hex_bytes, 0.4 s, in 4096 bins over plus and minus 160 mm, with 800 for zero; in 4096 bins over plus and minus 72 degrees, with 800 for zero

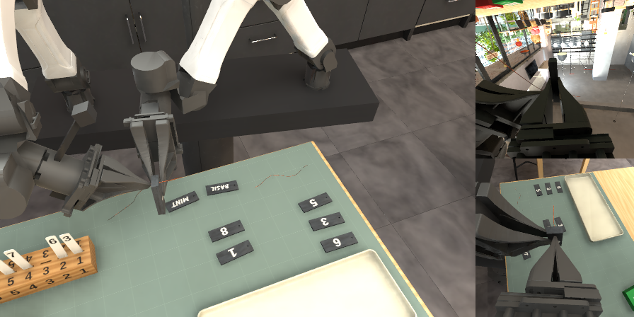R -151 470 353, 79 61 4, 3 2 -100, 0. L -134 502 366, 13 -1 -99, 99 0 13, 11. Camera 666, 0 76 65, 100 0 0

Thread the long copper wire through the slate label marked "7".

7FE7EA7DB80D806811BBB80880E7FF7FB804803FD5
